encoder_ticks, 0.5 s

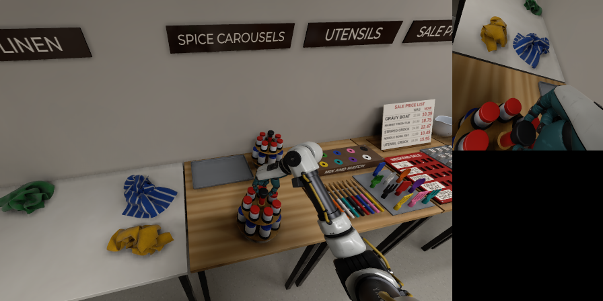R joints 19 33 108 62 -95 -36, 464 -290 233, 0 -1 -100, 56 83 -1, 19, tips 15 24 124, 15 72 125, 6 43 74, -10 41 66, -21 39 59. Torso joints 446. Base. Head -16 38. Camera 74 -30 781, 76 -22 -62, -28 -96 0
2263,2421,3273,2755,967,1638,19,15,24,124,15,72,125,6,43,74,-10,41,66,-21,39,59,446,0,0,2048,1864,2481

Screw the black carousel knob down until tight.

2244,2429,3295,2740,997,1688,2,16,33,122,16,62,123,6,43,72,-10,41,64,-21,39,57,446,0,0,2048,1862,2482
